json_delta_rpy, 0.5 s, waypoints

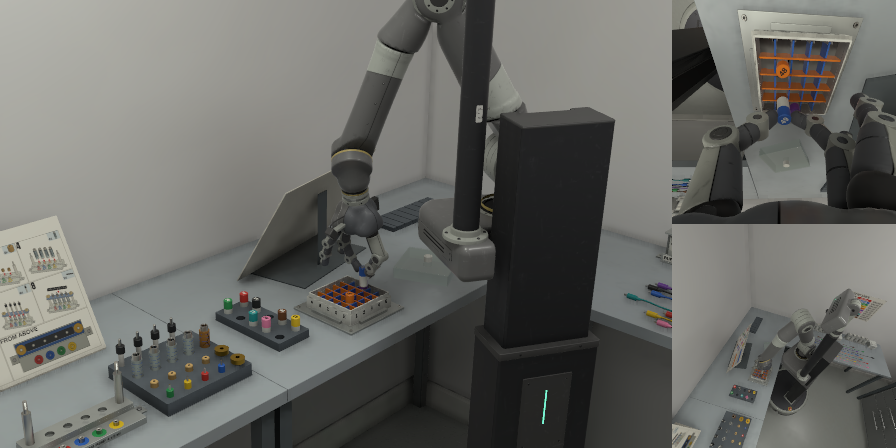R 225 273 113, 13 -15 -98, 86 50 4, 15, tips 0 -20 175, 30 95 176, 0 18 178, -30 95 176. Camera -1583 871 976, 89 -26 -37, -28 -96 1

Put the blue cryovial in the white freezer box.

{"arm": {"position": {"x": 0.3, "y": -4.3, "z": -8.6}, "rotation": {"roll": 0.1, "pitch": -0.1, "yaw": 0.5}, "grip": 0.00, "thumb": {"thumb_x": 0.0, "thumb_y": 6.9, "thumb_z": -2.6}, "index": {"index_x": 0.0, "index_y": -0.5, "index_z": 0.3}, "middle": {"middle_x": 0.0, "middle_y": -11.0, "middle_z": -4.0}, "ring": {"ring_x": 0.0, "ring_y": 0.1, "ring_z": 0.0}}}
